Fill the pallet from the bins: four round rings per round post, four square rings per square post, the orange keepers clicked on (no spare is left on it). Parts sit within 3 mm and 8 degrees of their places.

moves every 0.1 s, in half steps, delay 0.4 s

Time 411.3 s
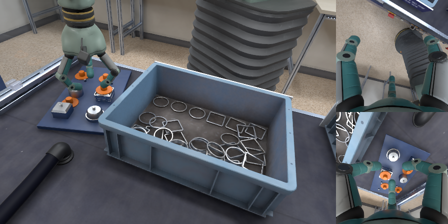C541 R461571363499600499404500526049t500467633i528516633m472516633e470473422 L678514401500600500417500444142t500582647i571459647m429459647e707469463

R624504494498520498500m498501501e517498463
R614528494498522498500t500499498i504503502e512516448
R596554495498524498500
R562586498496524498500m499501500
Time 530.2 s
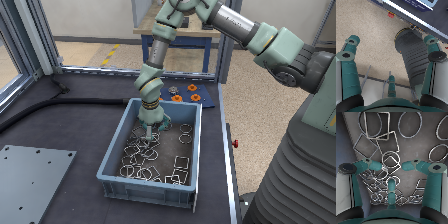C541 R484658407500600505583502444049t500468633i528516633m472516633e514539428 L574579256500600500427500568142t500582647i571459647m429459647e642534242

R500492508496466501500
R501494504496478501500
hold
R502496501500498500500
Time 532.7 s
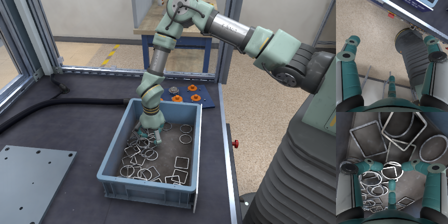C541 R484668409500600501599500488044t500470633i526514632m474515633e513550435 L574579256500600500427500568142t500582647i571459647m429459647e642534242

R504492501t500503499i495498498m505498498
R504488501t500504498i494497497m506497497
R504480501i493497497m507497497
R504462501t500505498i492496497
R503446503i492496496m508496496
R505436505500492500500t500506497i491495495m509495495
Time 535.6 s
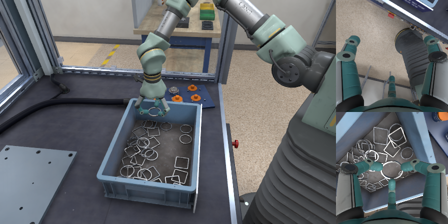C541 R487637420500600500594500533044t500470633i526514632m474515632e531528443 L574579256500600500427500568142t500582647i571459647m429459647e642534242

R537502624502470501500
R537512624502470501500
R538524622500470500500
R538532622502470501500
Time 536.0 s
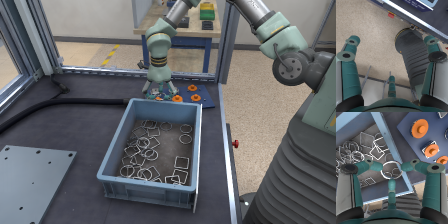C541 R494634442500600500587500550044t500470633i526514632m474515632e543526453 L574579257500600500427500568142t500582647i571459647m429459647e642534242

R537538618502470501500
R537542616502472501500
R534550613500470500500
R532556604502472501500
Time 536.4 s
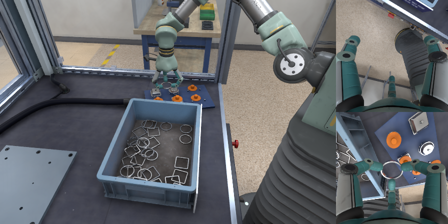C541 R500638463500600500577501564044t500470633i526514632m474515632e552531462 L574579256500600500427500568142t500582647i571459647m429459647e642534242

R524562575502480501500
R515558543502490501500
R506538516
hold
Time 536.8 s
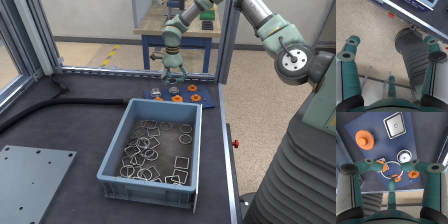C541 R506648484500600499564501577044t500470633i526514632m474515632e557541470 L574579256500600500427500568142t500582647i571459647m429459647e642534242

hold
hold
hold
hold
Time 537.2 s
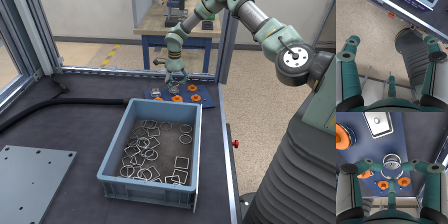C541 R507656489500600500561500580044t500470633i526514632m474515632e556548472 L574579256500600500427500568142t500582647i571459647m429459647e642534242

hold
hold
R502512499498500499500
R504524499
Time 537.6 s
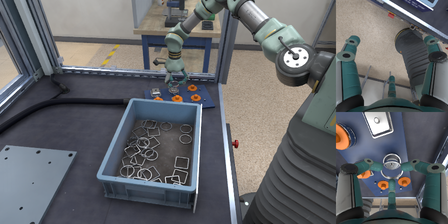C541 R508656489499600500561500580044t500470633i526514632m474515632e556548472 L574579256500600500427500568142t500582647i571459647m429459647e642534242

R504530501496500499500
R503526503
R502520501499500502500
R502516501
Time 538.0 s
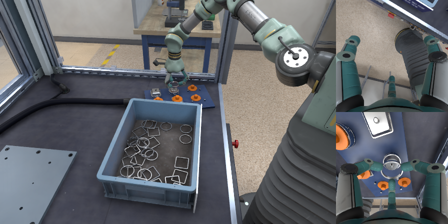C541 R508659489500600499561501580044t500470633i526514632m474515632e555550473 L574579256500600500427500568142t500582647i571459647m429459647e642534242

R502508501
R502502499500500500500t500511494i485491491m515491492
R502500499t500504498i495497498m505497498
Rt500499500i501500500m499500500
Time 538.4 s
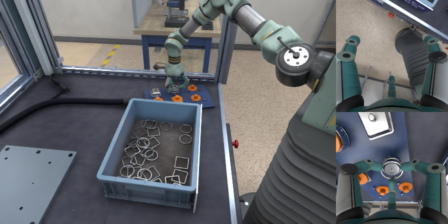C541 R508663489500600498561502580044t500470633i526514632m474515632e554553473 L574579257500600500427500568142t500582647i571459647m429459647e642534242

Rt500498500i502501500m498501500
Rt500496501i503502502m497502502
Rt500495503i506504506m494503506
Rt500494506i505504506m495503506
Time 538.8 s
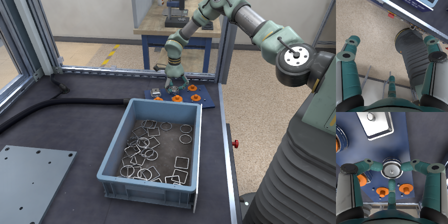C541 R508664489500600498561501580044t500470633i526514632m474515633e554554473 L574579256500600500427500568142t500582647i571459647m429459647e642534242

hold
hold
Rt500499502
R504494501t500501500
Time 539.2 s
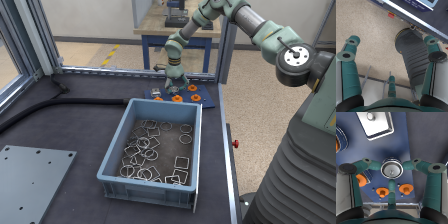C541 R508664489500600498561501580056t500464636i531518637m469518637e554554473 L574579256500600500427500568142t500582647i571459647m429459647e642534242

R504472501
R502448499t500500499
R501428488500498500500e520454493
R503424474501492498500t500502498i496497495m504498495e519452491
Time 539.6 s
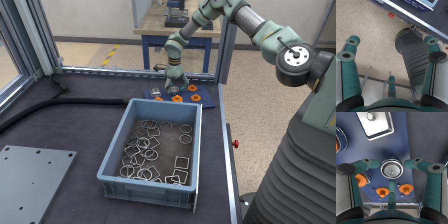C541 R508664489500600498561501580059t500463640i532519639m468518639e554554473 L574579256500600500427500568142t500582647i571459647m429459647e642534242

R501434457499480498500t500512494i489494494m510494494
R500450444497466497500i490494495m510495495
R498462431496458499500i491495498m509495498
R497466425496456499500t500503498m506497499
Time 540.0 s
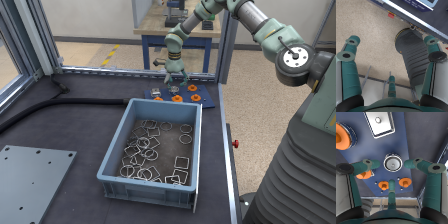C541 R508651486500600499558501581054t500464638i530517636m470517636e557546472 L574579256500600500427500568142t500582647i571459647m429459647e642534242

R499466419494456498500t500502499i495497499m505497499
R499466419495456497500t500503500i495497500m505497500
R499466419495456497500t500503500m504498500
R499468419495456497500t500506500
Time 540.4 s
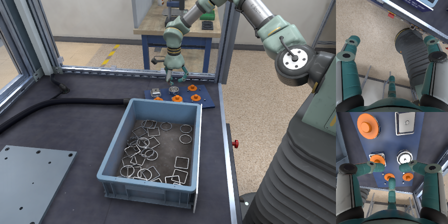C541 R507645475502600497538502592033t500474633i520512633m480512633e558539470 L574579256500600500427500568142t500582647i571459647m429459647e642534242

R499470419495456497500
R498474421494456498500t500504500
R499478419494456498500t500501499i496497498m504498498
R498482415494458498500t500501500i500499500m500499500
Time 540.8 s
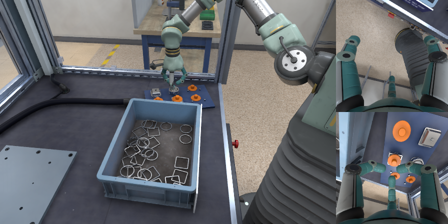C541 R506639458505600495507504600022t500479633i516509633m484509633e557534467 L574579256500600500427500568142t500582647i571459647m429459647e642534242

R498486413495458497500
R497492410495458497500m498501501
R497500410497456497500i501501500
R498508408494456498500
